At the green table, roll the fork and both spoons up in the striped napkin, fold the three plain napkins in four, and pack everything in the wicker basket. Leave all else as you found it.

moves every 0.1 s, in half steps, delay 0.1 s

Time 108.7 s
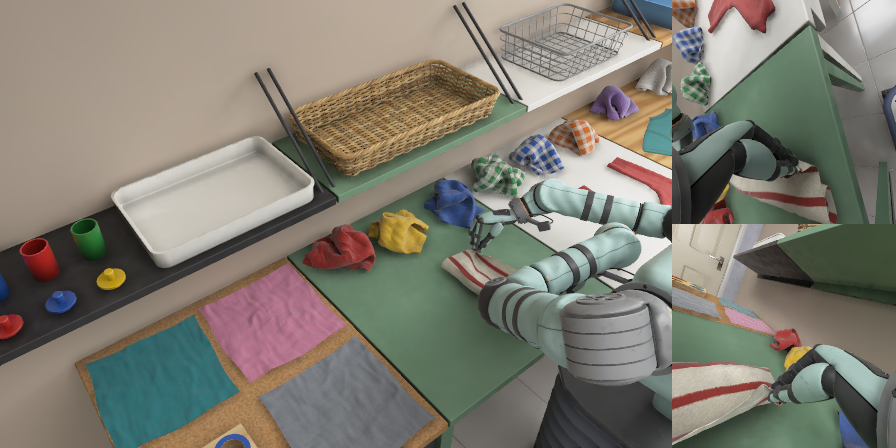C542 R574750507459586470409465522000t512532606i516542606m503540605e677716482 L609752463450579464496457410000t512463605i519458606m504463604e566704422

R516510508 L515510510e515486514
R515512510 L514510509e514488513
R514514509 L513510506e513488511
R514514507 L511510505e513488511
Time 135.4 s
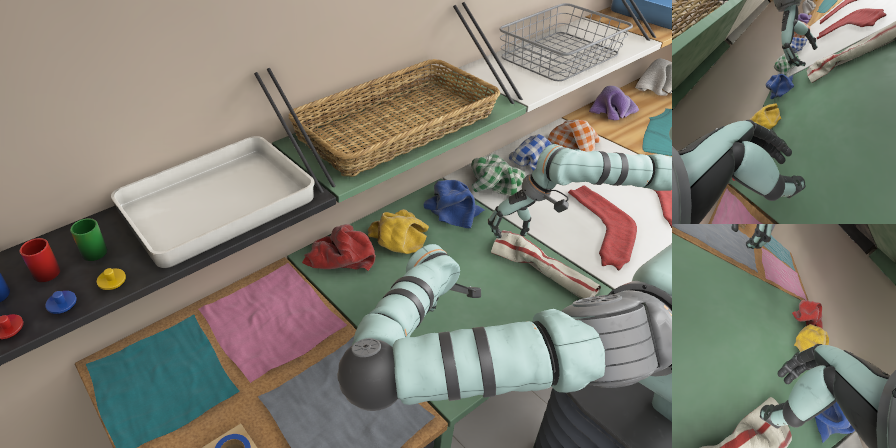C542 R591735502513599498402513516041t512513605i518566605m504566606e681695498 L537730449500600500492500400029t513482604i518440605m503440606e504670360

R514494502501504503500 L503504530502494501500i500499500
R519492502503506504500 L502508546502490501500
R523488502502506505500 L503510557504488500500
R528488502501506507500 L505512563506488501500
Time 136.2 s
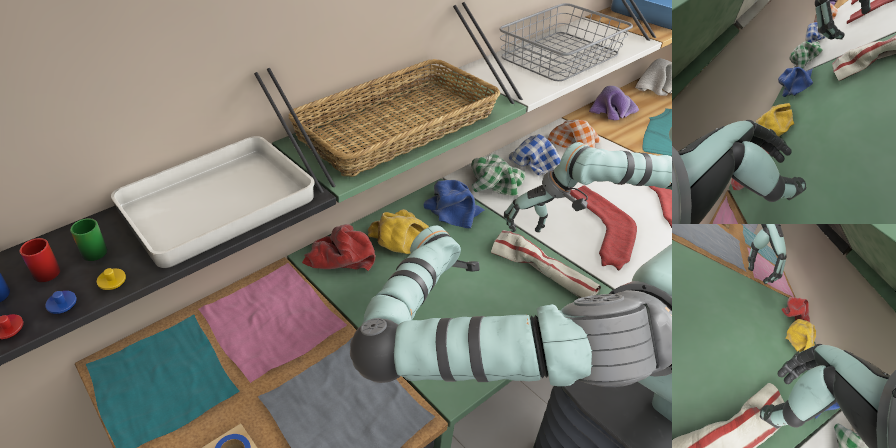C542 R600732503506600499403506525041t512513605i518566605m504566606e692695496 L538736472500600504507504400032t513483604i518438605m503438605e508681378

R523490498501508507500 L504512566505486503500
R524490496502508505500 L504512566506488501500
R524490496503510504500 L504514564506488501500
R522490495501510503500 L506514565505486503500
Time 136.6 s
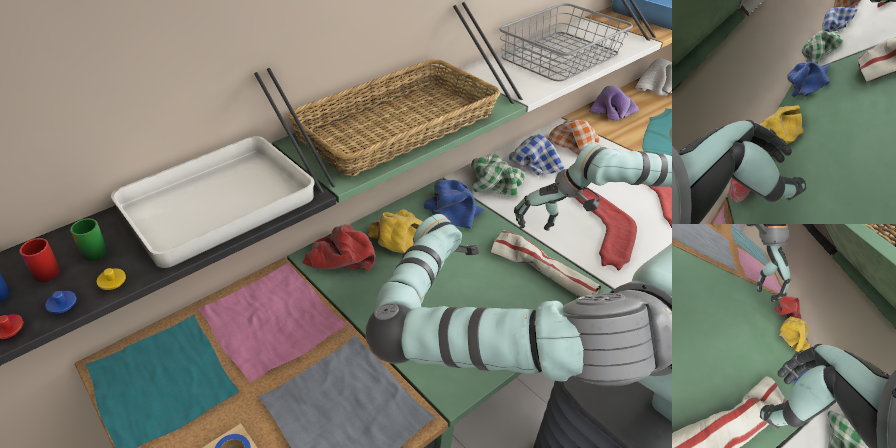C542 R605730503501600500405501532041t512513605i518566605m504566606e699695494 L539740487499600508517508402032t513483604i518438605m503438605e514687390

R520490494499510502500 L507512568505486503500e543512563
R520490494499510502500 L510512571506486501500e547510563
R522490495500510500500 L508512571508486502500e553512561
R520490494500510500500 L508514566507486503500e556510558
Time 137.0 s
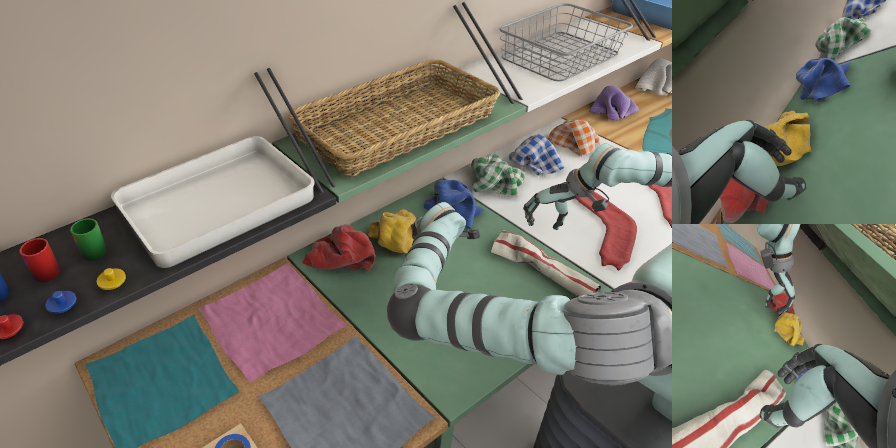C542 R610729503500600500408500539041t512513605i518566605m504566606e704694493 L540743503497599511527511404032t513483604i518438605m503438605e523690404

R518490491500508500500 L503516562507486503500
R514494489501508498500 L500520555505486503500
R510496489501508498500 L495524547504488502500
R507496490500508500500 L492530534504492502500
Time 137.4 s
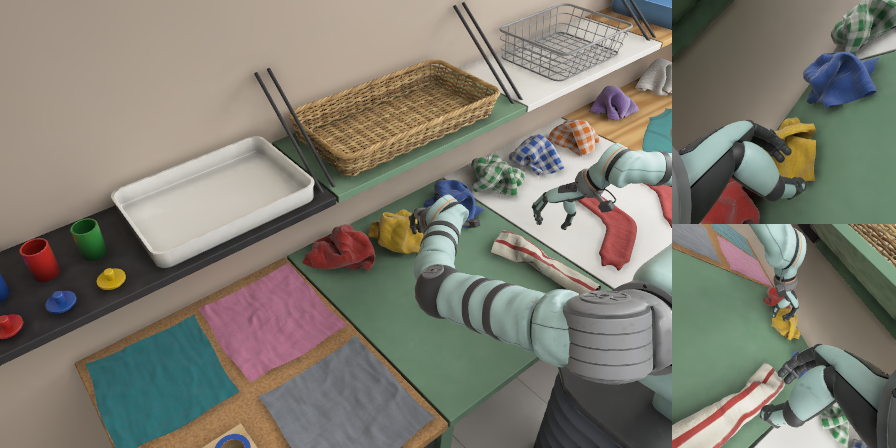C542 R613728502500600500411500545041t512513605i518566605m504566606e708692492 L541748516495599514536515408032t513483604i518438605m503438605e536691416

R503496493500506500500 L492524521502494501500
R501498494500504500500 L496514509
L497506501502498501500
hold
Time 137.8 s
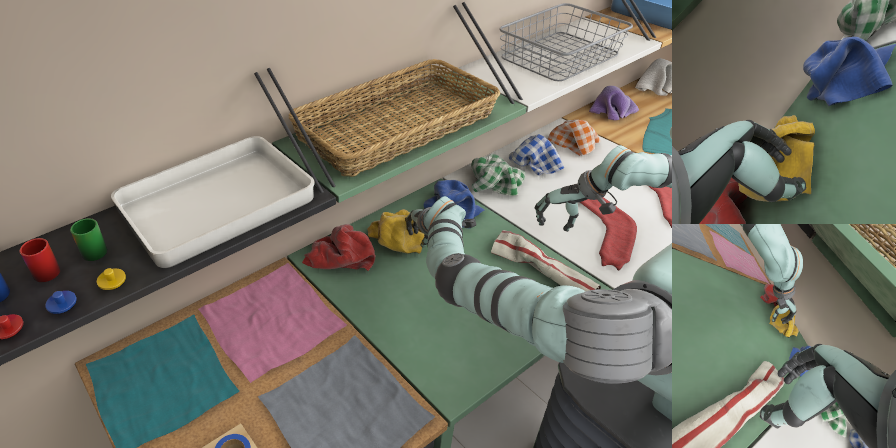C542 R614728501500600500413500549041t512513605i518566605m504566606e708693491 L540753521494599514540515409032t513483604i518438605m503438605e545691422

L499496497
hold
hold
hold
hold
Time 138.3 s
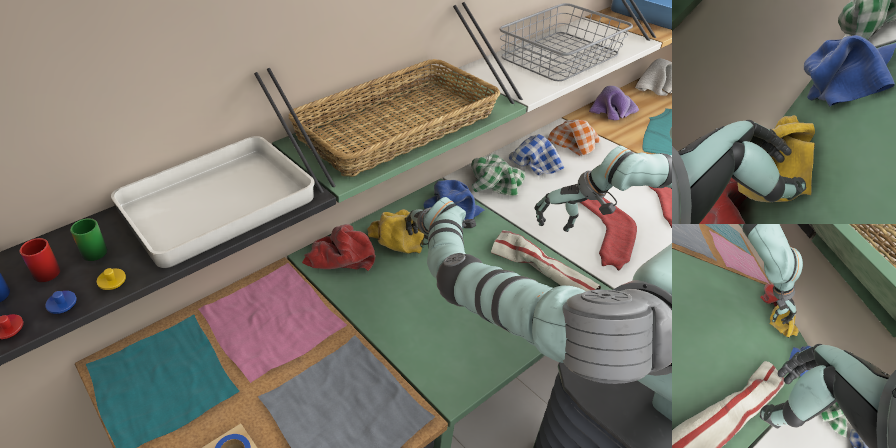C542 R614728500500600500413500549041t512513605i518566605m504566606e708693491 L540753521493599514540516410032t513483604i518438605m503438605e546691423

R499496497 L499496493
R497494496
L498496495
hold
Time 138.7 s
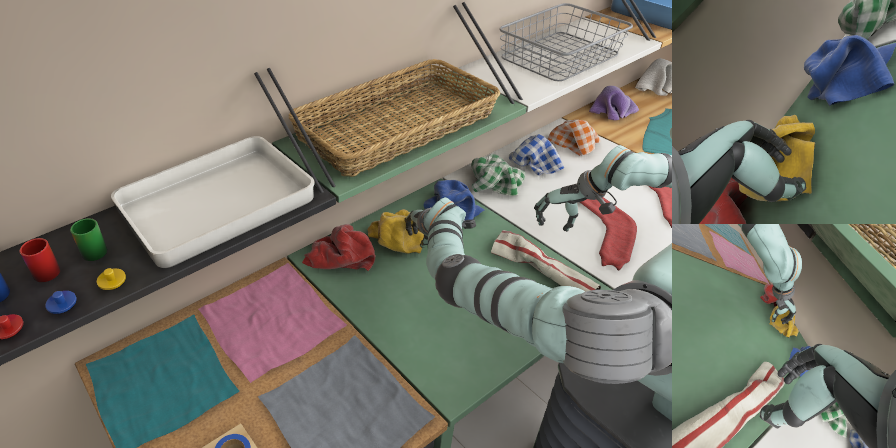C542 R614727500500600500413500549041t512513605i518566605m504566606e708693491 L539753521493599515540516410032t513483604i518438605m503438605e545692422

hold
hold
L500500496
L497504496498500499500
L496508498
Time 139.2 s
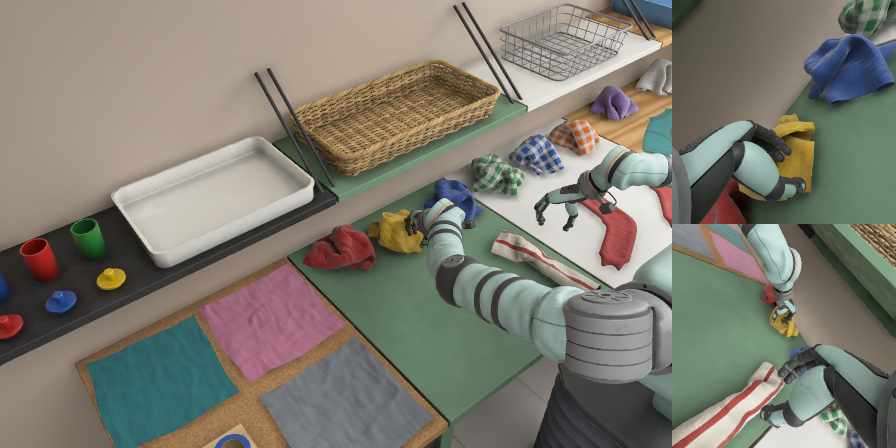C542 R614727500500600500413500549041t512513605i518566605m504566606e708693491 L539754521494599514540516410032t513483604i518438605m503438605e545692422

L496512500496500498500
L496514500
L496510498498500499500
L497508496498500499500
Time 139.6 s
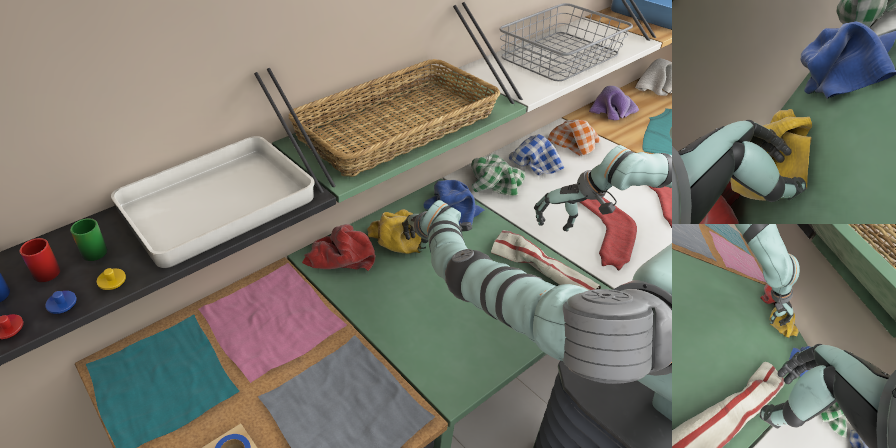C542 R614727500500600500413500549041t512513605i518566605m504566606e708693491 L538757522495599512540513409032t513483604i518438605m503438605e550691425

L495504496498500499500
L498500495
hold
L503496495
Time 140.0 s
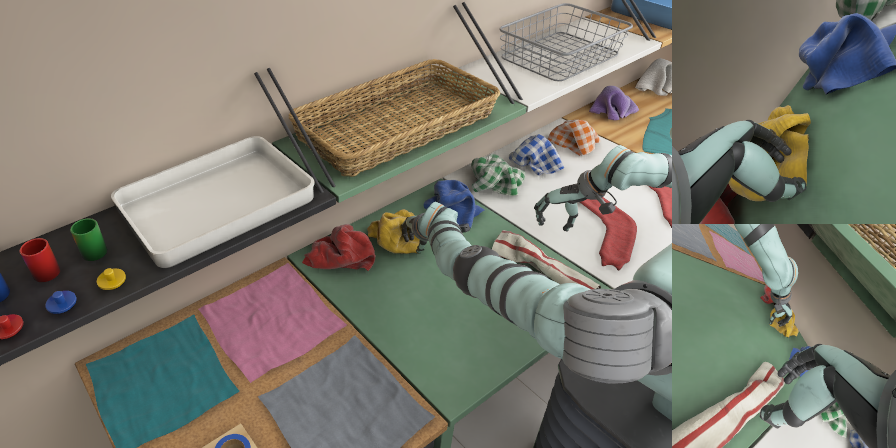C542 R614727500500600500413500549041t512513605i518566605m504566606e708693491 L537759522495599511540512409032t513483604i518438605m503438605e554691427

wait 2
L500498496
L500500496
L501500494
hold
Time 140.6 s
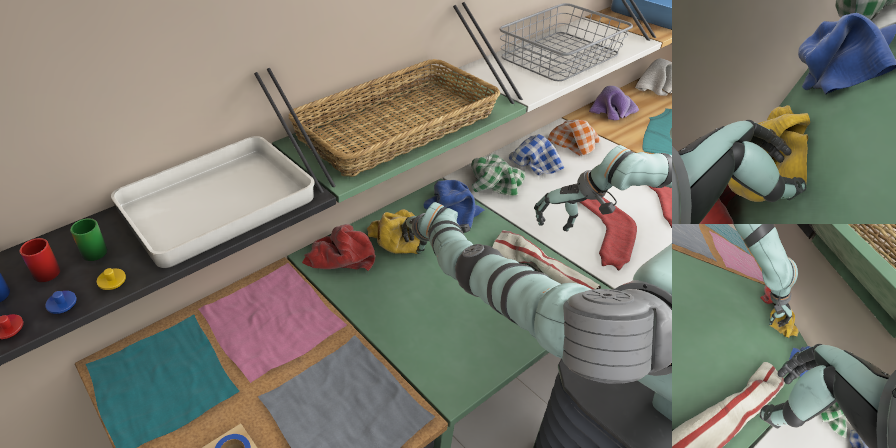C542 R614727500500600500413500549041t512513605i518566605m504566606e708693491 L537759522495599511540512409032t513483604i518438605m503438605e555690427

L500500496
hold
hold
hold
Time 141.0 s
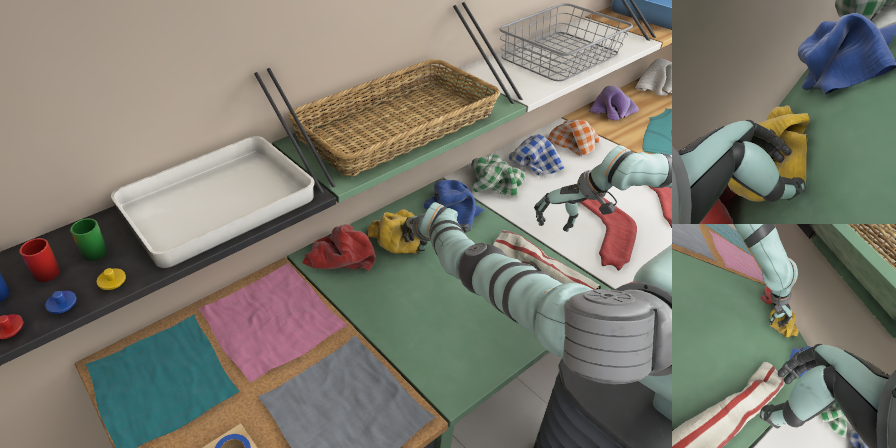C542 R614727500500600500413500549041t512513605i518566605m504566606e708693491 L538759522495599510540511409032t512483604i518438605m503438605e556690428

hold
Lt501496500i500504500m500504500
hold
Lt500496500i500504500m500504500
Lt500496500i500504500m500504500
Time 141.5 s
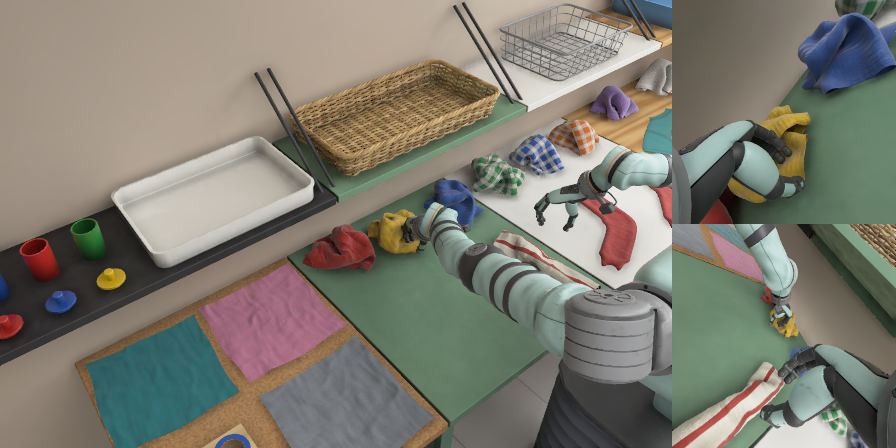C542 R614727500500600500413500549041t512513605i518566605m504566606e708693491 L538759522495599510540511409026t513480604i518442605m503441605e556690428

Li500504500m500504500
L498500495t500497500i500504500m500504500
Lt500497500i500504500m500504500
Lt500497500i500504500m500504500
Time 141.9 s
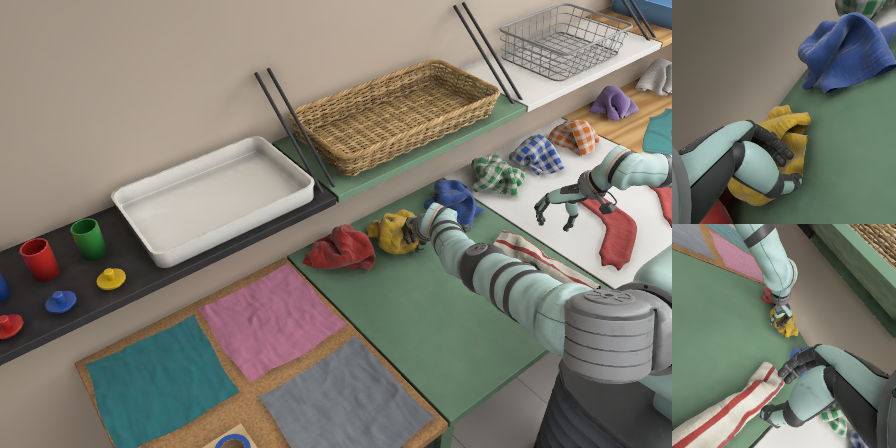C542 R614727500500600500413500549041t512513605i518566605m504566606e708693491 L537760522495599511540511409017t512477604i518447605m503447605e556690428

Li500505500m500504500
L501500494t500497500i500505500m500504500
Li500505500m500504500
Lt501497500i500505500m500504500
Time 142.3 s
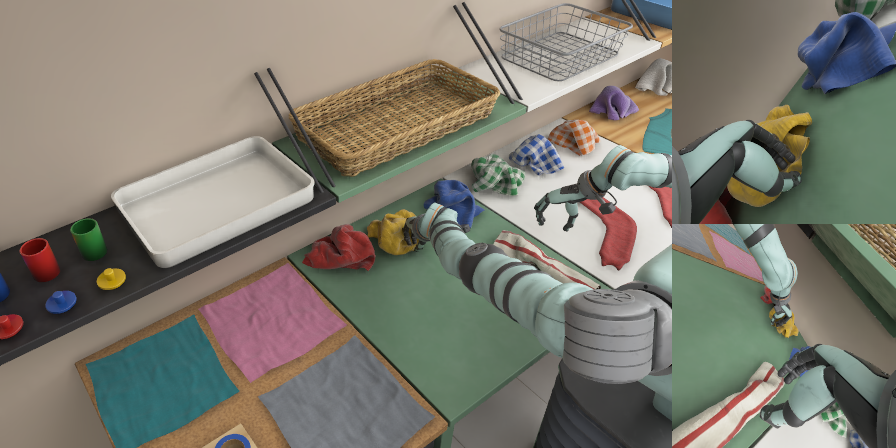C542 R614727500500600500413500549041t512513605i518566605m504566606e708693491 L538760522495599511540511409010t512474604i518452605m503451605e556690428

Lt501497500i500505500m500505500
Li500505499m500505500
L500500496t500497501i500506499m500505500
Lt500497501m500505500
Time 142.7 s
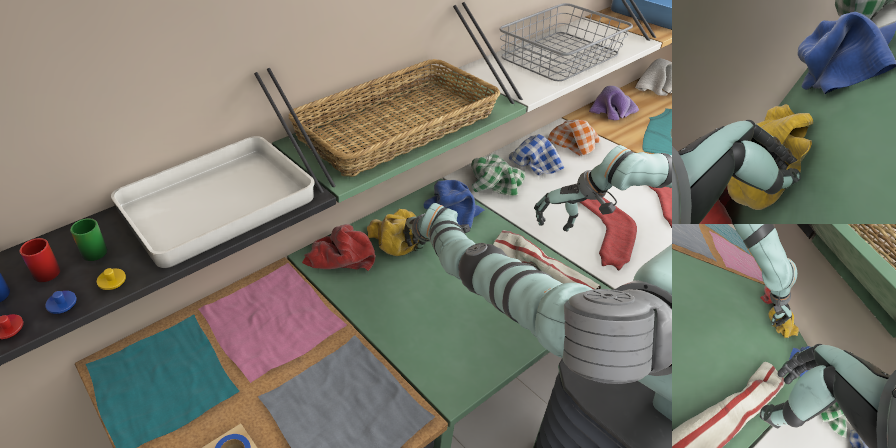C542 R614727500500600500413500549041t512513605i518566605m504566606e708693491 L538760522495599511540512409002t513472604i518458605m503456605e556690428

Lt500496500i500504499m500505500
Lt500495500m501505500
Lt501491497i499505498m501504498
Lt502484495i498509496m501506497
L500502491t502479492i498513494m501508496
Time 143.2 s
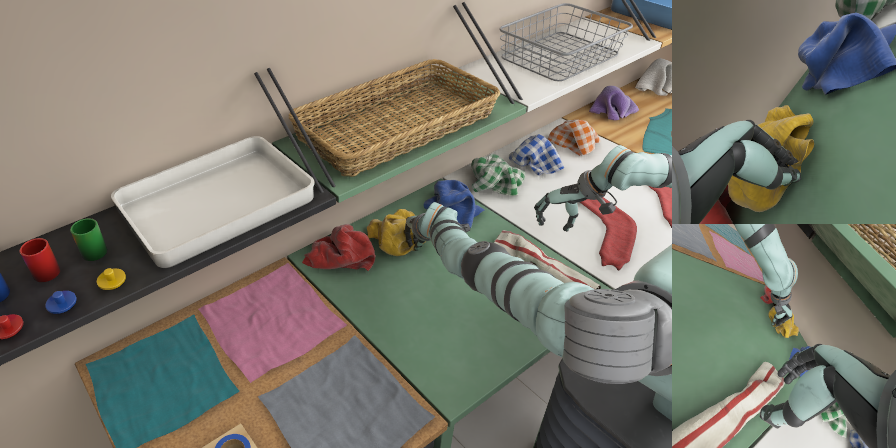C542 R614727500500600500413500549041t512513605i518566605m504566606e708693491 L538759522495599511540512409000t512471605i518459605m503458606e557690428

L500500491
hold
hold
R501498498
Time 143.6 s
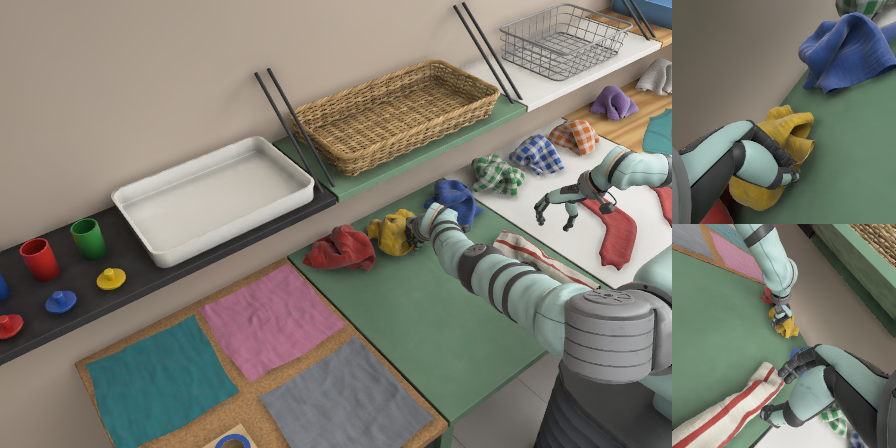C542 R614727500500600500413500549041t512513605i518566605m504566606e708693491 L537759522495599511540512409000t512471605i516460605m505458607e556690427

L501500494
hold
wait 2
L501498494
hold
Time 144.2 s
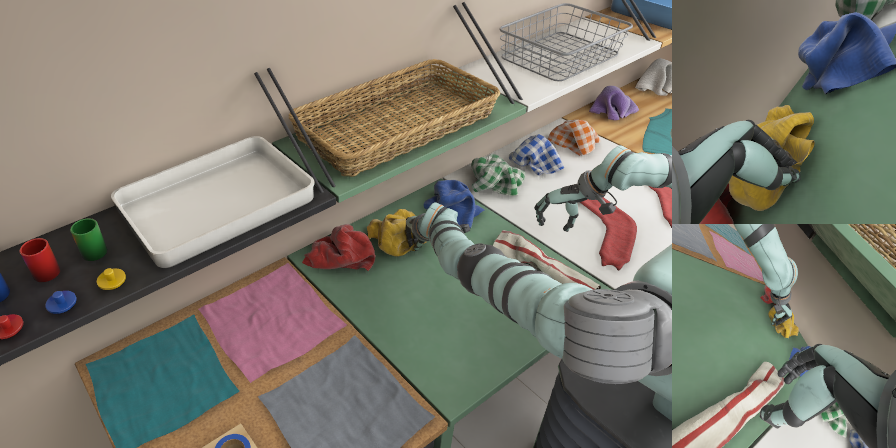C542 R614727500500600500413500549041t512513605i518566605m504566606e708693491 L537759522495599511540512409000t512471605i516460605m505458607e556690427

L501500494
hold
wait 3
L503494490500502500500
L506488483
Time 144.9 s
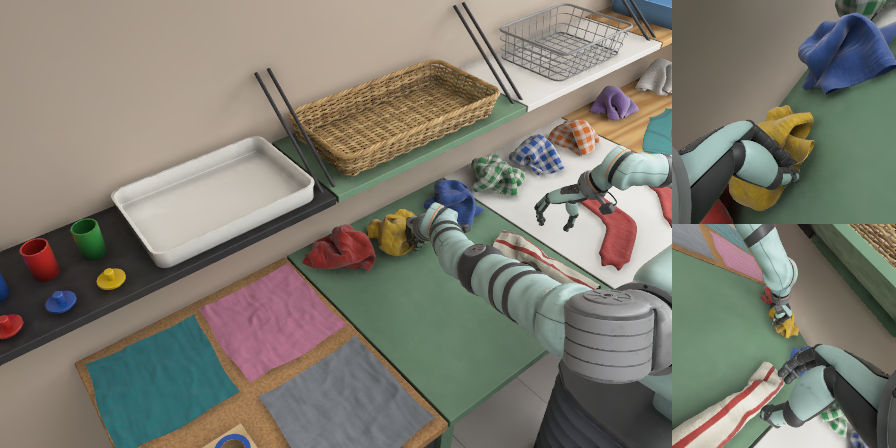C542 R614727500500600500413500549041t512513605i518566605m504566606e708693491 L538759522495599511540512409000t512471605i516460605m505458607e556690427

L512478470503504499500
L518466458504506500500
L524460445502508501500e426508446
L525458439500510500500e435502446
